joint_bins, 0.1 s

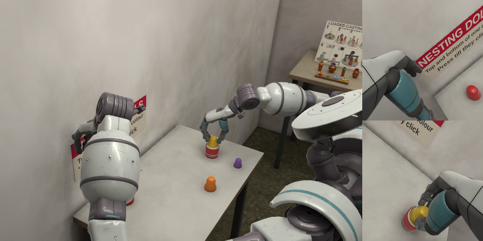R joints 109 67 -67 124 -114 69 -142, 690 -238 91, 1 1 -100, 94 34 1, 29, tips 21 32 153, 30 81 155, 5 81 154. L joints 117 63 -50 110 71 -94 39, 735 353 284, 0 0 -100, -100 0 0, 119, tips 22 14 152, 30 -130 154, 6 -130 154. Torso joints 282. Camera -74 974 1018, 53 -68 -51, -77 -64 5

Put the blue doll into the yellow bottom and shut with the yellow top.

128 128 128 128 128 128 128 65 128 128 128 128 128 128 128 128 128 128 128 128 128 128 128 128 255 128 128 128 128 128 128 128 128 128 128
